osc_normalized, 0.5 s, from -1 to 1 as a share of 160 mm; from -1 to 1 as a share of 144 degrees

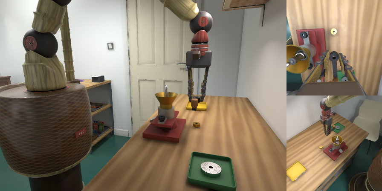R 651 205 170, -1 0 -100, 100 7 -1, 28. Base. Camera 755 -520 346, -42 88 -23, 91 42 -3

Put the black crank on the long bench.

[0.117, 0.011, -0.617, 0.000, 0.000, 0.000, 0.71, 0.000, 0.000, 0.000]
